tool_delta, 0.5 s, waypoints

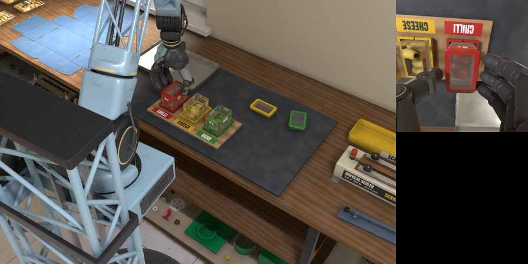R -89 1014 1264, 0 100 2, -80 -1 60, 63, tips 0 -44 176, 30 42 178, 0 42 178, -30 42 178. Base. Camera 1119, 0 70 71, 100 0 0

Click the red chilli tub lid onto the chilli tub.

R499500485501502500486t500509499i500494499m500493499r500493499 B500500500
